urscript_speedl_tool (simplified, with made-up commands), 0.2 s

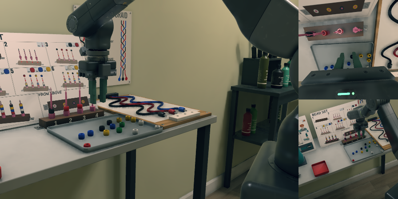R -155 191 900, 0 100 1, 70 0 71, 25. Camera 272, 1 20 98, 100 -3 0

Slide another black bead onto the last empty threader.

speedl(in_tool([-0.136, 0.045, 0.114, 0.00, 0.00, 0.00]), a=5)
rq_move(196)
